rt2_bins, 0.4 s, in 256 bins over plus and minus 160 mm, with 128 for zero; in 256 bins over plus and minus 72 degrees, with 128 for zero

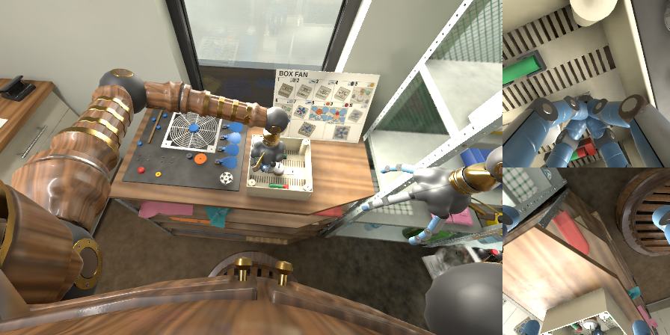R 366 -420 212, 9 15 -99, -25 96 12, 195, tips 0 -110 179, 109 0 179, 0 109 179, -109 0 179. L 555 -7 46, 1 7 -100, -40 92 6, 4, tips 0 13 178, 9 1 176, -1 -11 177, -10 1 177. Base. Head 6 60. Camera 101 3 820, 49 5 -87, 10 -100 0

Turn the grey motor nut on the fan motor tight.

0 128 128 128 128 128 128 0 128 128 128 128 128 128 128 128 128 128 128 128 128 127 132 126 125 186 255 128 129 129 129 128 129 128 127 129 126 128 129 128 128 128 128 128
